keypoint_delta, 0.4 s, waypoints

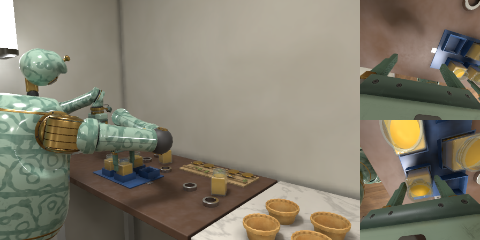R -251 370 1170, 0 100 0, 68 0 73, 72. L -421 281 1394, 1 100 0, 74 -1 -67, 110. Base. Camera 435, 0 14 99, 100 2 0

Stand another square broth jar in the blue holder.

R504465498 L500500500 B500500500
